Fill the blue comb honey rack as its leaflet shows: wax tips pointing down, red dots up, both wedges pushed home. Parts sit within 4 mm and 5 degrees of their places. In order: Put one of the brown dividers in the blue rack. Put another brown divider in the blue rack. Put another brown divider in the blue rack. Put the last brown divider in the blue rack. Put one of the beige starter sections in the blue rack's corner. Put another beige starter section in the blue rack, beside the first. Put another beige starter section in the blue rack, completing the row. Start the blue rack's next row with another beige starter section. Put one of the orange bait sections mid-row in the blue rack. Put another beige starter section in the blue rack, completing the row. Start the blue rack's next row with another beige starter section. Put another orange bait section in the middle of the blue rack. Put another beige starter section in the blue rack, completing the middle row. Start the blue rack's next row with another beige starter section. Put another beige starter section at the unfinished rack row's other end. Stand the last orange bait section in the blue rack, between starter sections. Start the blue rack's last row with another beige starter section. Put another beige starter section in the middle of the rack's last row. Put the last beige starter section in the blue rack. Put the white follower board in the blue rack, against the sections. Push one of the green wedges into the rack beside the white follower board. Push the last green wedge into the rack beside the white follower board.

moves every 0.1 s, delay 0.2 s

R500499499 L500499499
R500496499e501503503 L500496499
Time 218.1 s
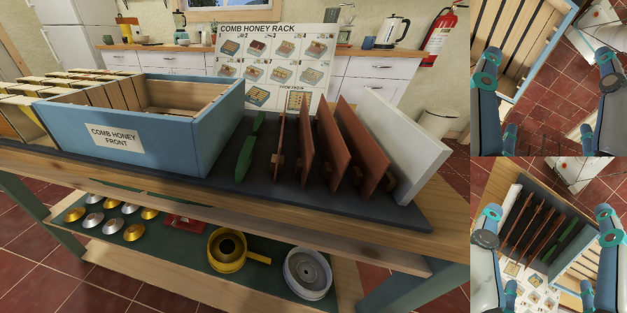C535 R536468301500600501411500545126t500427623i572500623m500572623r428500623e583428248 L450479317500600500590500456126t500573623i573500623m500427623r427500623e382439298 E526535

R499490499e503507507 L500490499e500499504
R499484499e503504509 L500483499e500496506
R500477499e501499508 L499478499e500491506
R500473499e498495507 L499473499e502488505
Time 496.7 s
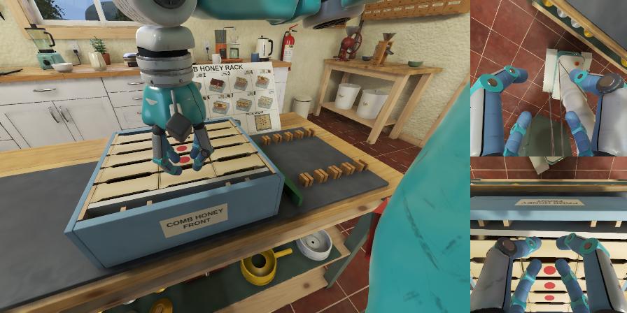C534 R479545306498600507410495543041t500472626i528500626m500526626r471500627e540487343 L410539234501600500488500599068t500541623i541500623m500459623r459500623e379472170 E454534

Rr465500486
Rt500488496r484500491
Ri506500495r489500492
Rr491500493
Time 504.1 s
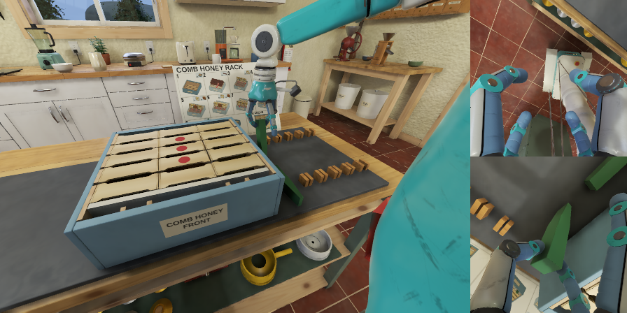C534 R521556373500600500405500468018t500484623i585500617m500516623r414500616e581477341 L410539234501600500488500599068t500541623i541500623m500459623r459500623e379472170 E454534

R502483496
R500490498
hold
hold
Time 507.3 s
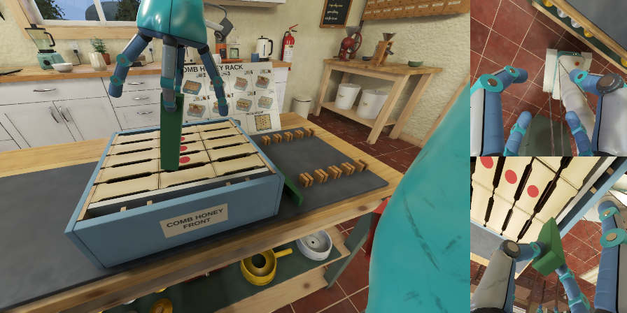C534 R473523308476597493518498402015t500486622i576500622m500515622r424500621e550474345 L410539234501600500488500599068t500541623i541500623m500459623r459500623e379472170 E454534

R487503482501491503500
R493507489500495502500
R496510494
R499507497
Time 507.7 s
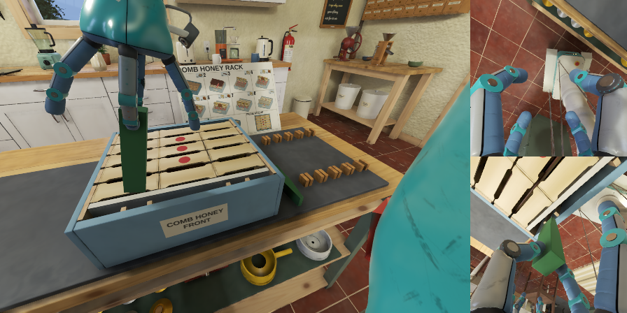C534 R467525299474596491533500405015t500486622i576500622m500515622r424500621e540478344 L410539234501600500488500599068t500541623i541500623m500459623r459500623e379472170 E454534

hold
hold
R501499500501501500500
R500500500
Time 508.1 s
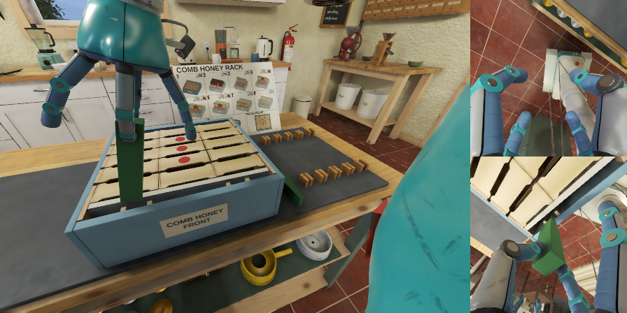C534 R466527298474596491533500406015t500486622i576500622m500515622r424500621e540479344 L410539234501600500488500599068t500541623i541500623m500459623r459500623e379472170 E454534

R500504499501501500500
R501508500
R501507500
R501505500
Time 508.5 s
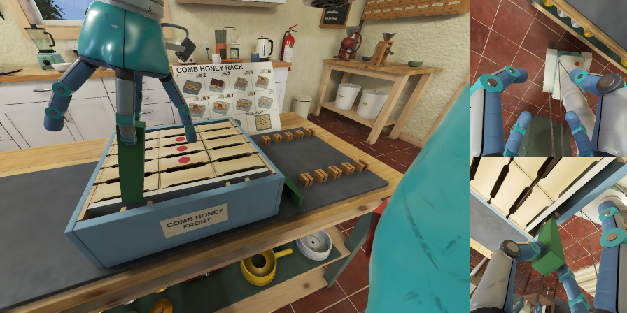C534 R466529298474596492531501405015t500486622i576500622m500515622r424500621e540480344 L410539234501600500488500599068t500541623i541500623m500459623r459500623e379472170 E454534

R504502500
R505500501
R500499500501500497500
R494499497503500493500
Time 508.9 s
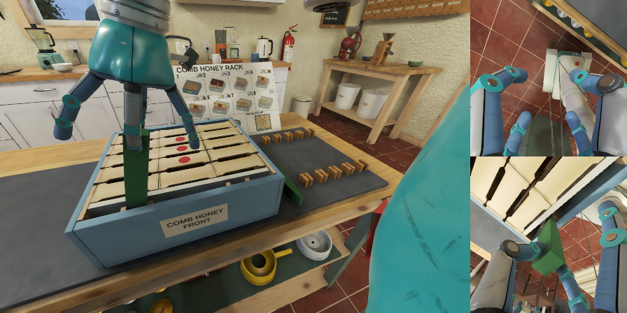C534 R467531299474596492531501405015t500486622i576500622m500515622r424500621e541481344 L410539234501600500488500599068t500541623i541500623m500459623r459500623e379472170 E454534

R489499495504500490500
R487501494504500488500
R487503494504500489500
R488504495503500490500
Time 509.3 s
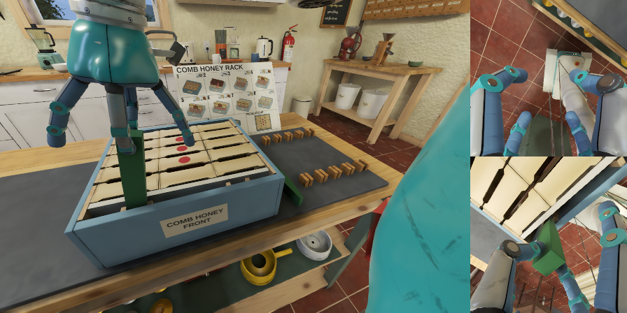C534 R463532297487599497531501405015t500486622i576500622m500515622r424500621e529480341 L410539234501600500488500599068t500541623i541500623m500459623r459500623e379472170 E454534

R490504496502500493500
R493504497502500496500
R498502498
hold
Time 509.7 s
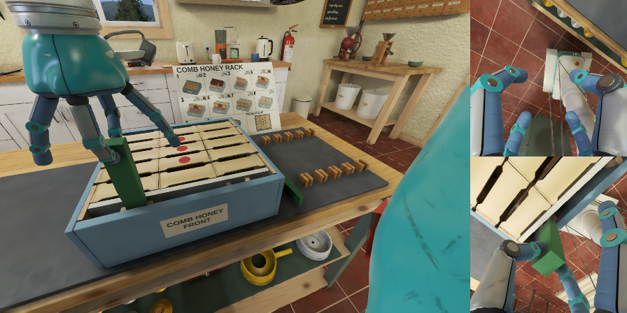C534 R459534296499600501531501405015t500486622i576500622m500515622r424500621e519480336 L410539234501600500488500599068t500541623i541500623m500459623r459500623e379472170 E454534

hold
R501507497503500501500
R502516495507500501500
R502523495508500502500
